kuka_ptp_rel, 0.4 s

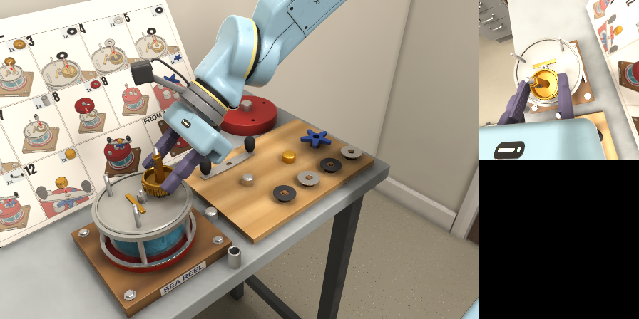R joints 14 50 50 106 33 20 71, 549 320 119, 8 78 -62, 100 -9 1, 45. Torso joints 475. Camera 137 515 449, 62 -52 -59, -65 -76 -1

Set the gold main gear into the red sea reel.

PTP_REL {A1 0.08, A2 1.26, A3 0.20, A4 0.20, A5 0.23, A6 -1.16, A7 -0.61}
GRIP(35.2)
